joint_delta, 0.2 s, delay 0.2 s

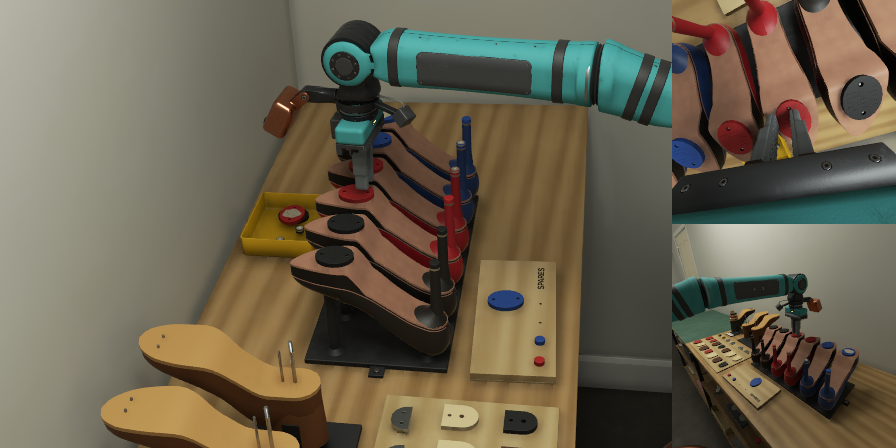R joints 1 10 79 0 91 -1, 764 -12 220, 0 0 -100, -1 100 0, 16. Base. Camera 216 1468 1174, 32 -77 -55, -94 -33 -8

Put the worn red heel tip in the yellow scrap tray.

R570416579501503488514 B500500500
